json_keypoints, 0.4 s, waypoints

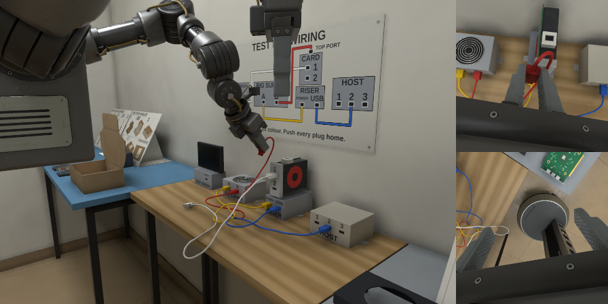R 381 -309 379, 0 0 -100, -64 -77 0, 110. L 601 32 221, 65 12 -75, 4 -99 -12, 18. Camera 72 -671 375, 50 84 -19, 86 -51 -2
{"right": {"points": [380.4, -309.1, 499.4, 422.5, -259.4, 379.4, 339.1, -359.1, 379.3]}, "left": {"points": [523.0, 17.8, 311.1, 601.9, 13.3, 218.8, 600.4, 50.6, 223.4]}}

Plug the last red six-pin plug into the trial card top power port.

{"right": {"points": [379.8, -309.8, 499.2, 421.9, -260.2, 379.3, 338.4, -359.8, 379.2]}, "left": {"points": [525.5, -1.1, 308.3, 610.8, -1.7, 223.3, 608.6, 18.2, 223.4]}}
